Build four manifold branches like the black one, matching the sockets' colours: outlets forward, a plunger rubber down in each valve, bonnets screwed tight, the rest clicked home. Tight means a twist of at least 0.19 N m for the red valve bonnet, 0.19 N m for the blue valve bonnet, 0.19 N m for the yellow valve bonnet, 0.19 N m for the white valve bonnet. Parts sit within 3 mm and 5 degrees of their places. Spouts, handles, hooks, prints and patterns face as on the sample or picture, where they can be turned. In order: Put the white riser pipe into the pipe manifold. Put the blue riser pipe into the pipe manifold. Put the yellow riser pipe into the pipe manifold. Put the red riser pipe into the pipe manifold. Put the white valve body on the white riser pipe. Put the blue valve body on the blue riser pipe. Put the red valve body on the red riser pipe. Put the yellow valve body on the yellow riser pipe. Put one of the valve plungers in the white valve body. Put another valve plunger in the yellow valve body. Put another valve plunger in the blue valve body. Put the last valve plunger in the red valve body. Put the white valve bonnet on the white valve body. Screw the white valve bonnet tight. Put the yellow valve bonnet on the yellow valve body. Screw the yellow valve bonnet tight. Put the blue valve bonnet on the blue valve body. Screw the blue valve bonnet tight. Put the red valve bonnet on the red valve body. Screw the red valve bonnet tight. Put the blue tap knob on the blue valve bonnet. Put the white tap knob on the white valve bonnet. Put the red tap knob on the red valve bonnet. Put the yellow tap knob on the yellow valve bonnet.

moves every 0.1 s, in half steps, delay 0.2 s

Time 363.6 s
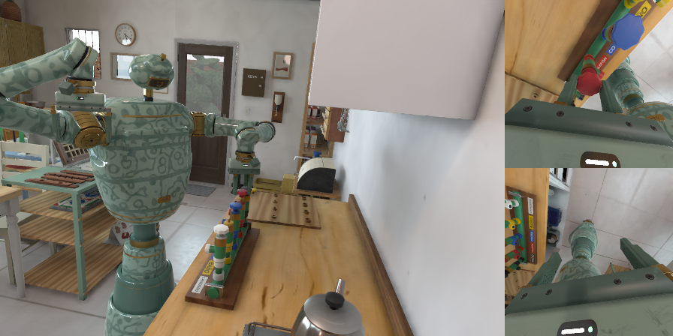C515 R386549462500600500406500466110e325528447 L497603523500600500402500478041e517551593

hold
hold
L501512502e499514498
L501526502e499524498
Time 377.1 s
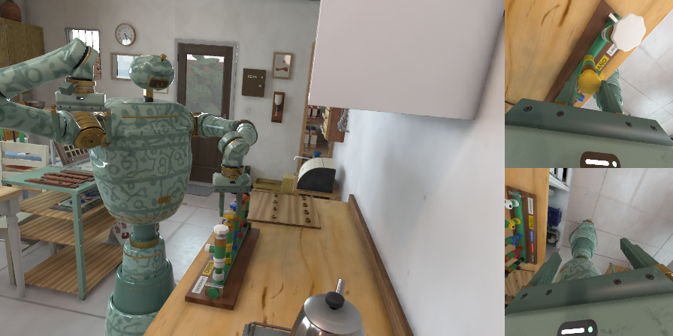C515 R386549462500600500406500466110e325529447 L489604477500600501402500479041e494547549

L500534500
L500536500500500500500
hold
hold
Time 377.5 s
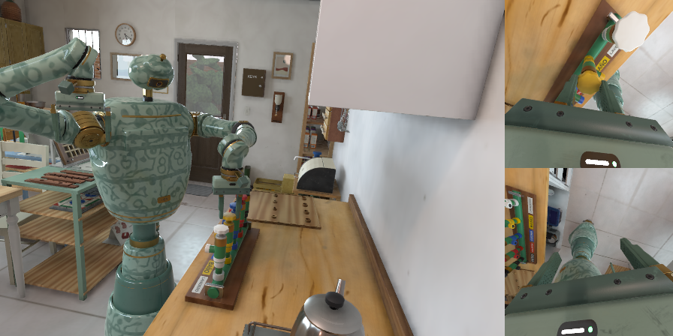C515 R386548463500600500406500466110e325529447 L488605477501600500402501479041e494548549

hold
L500516500
L500500500
L500496500
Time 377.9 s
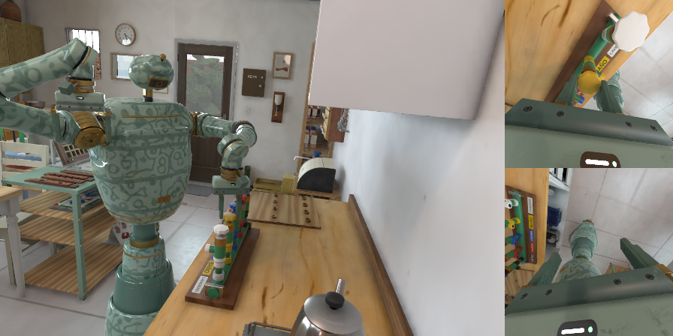C515 R386549462500600500406500466110e325529447 L488605477501600500402501479041e494548549

hold
hold
hold
L500496500500500500519
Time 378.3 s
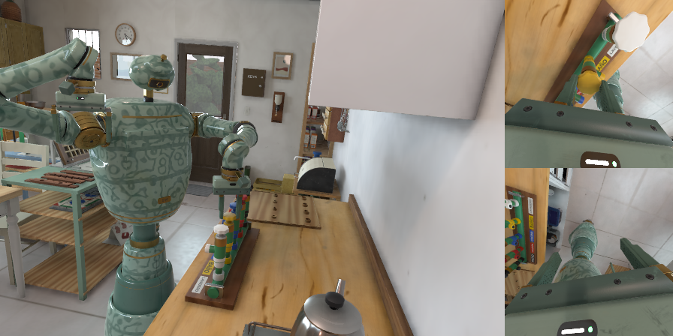C515 R386549462500600500406500466110e325529447 L489605477501600500402501479041e494547549

hold
hold
hold
L501496502
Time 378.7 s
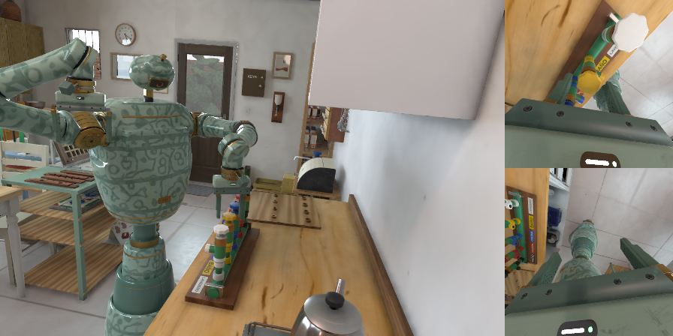C515 R386549462500600500406500466110e325529447 L489604477501600500402501479060e494547549

L501474502
L497448503
L489432511
L481428521500500500540
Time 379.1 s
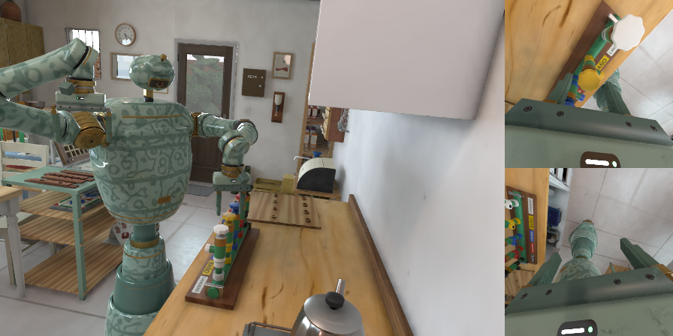C515 R386549462500600500406500466110e325529447 L489598477501600500402501479060e494544549

L467440535500500500540
L457456548501500502540
L463472546501500502517
L471482534
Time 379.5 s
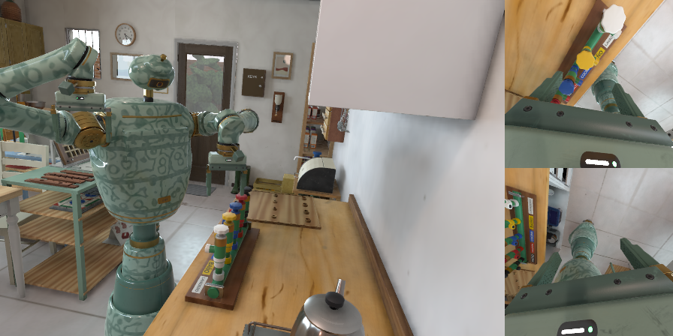C515 R386549462500600500406500466110e325529447 L482585484501600500402501478102e498534555

L483492518
hold
hold
hold
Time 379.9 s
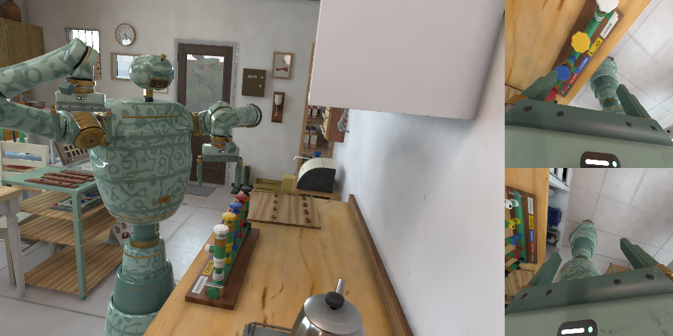C515 R386549462500600500406500466110e325529447 L478583489500600500402500479110e499531558

hold
hold
hold
hold
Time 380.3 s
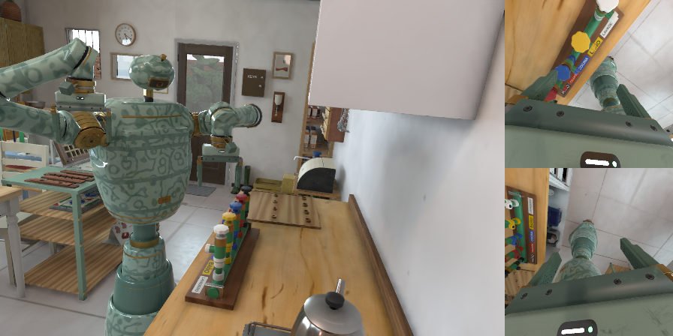C515 R386549462500600500406500466110e325529447 L478583489500600500402500479110e499531558

hold
hold
hold
hold
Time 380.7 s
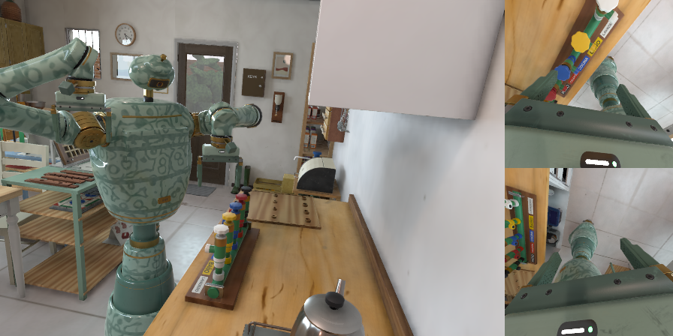C515 R386549462500600500406500466110e325529447 L478583488500600500402500479110e499532558

done
